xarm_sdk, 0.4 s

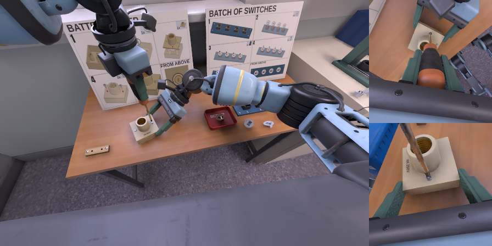R 495 72 26, -32 76 -57, 92 39 -1, 86. L 491 80 186, 0 0 -100, -81 -59 0, 29. Camera 224 -9 426, 54 -7 -84, -13 -99 0
right.set_servo_cartesian([494.8, 72.1, 26.4, -179.3, -55.2, 112.3])
right.set_gripper_position(661)
left.set_servo_cartesian([491.3, 79.8, 186.2, 179.7, 0.0, -53.7])
left.set_gripper_position(223)

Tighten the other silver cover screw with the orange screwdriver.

right.set_servo_cartesian([495.1, 72.3, 26.3, -179.3, -55.3, 112.2])
right.set_gripper_position(592)
left.set_servo_cartesian([491.6, 77.6, 186.6, 179.6, 0.5, 0.5])
left.set_gripper_position(9)
